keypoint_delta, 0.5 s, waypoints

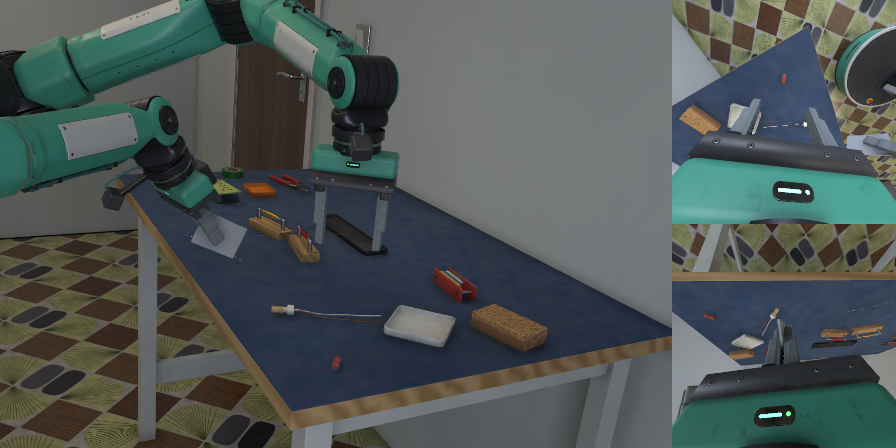R -156 362 1021, 42 84 35, -64 -1 77, 2. L 45 311 912, 0 100 0, -99 0 17, 68. Camera 511, 3 31 95, 100 -9 0

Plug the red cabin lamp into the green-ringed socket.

R500499500497500503502500497 L500617500
